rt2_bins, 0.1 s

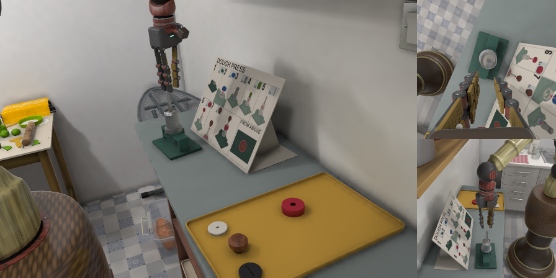R 495 492 239, -3 6 -100, 87 49 0, 28. Camera 260 -626 574, 26 86 -43, 94 -34 -11

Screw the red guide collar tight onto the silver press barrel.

0 133 111 124 128 128 128 124
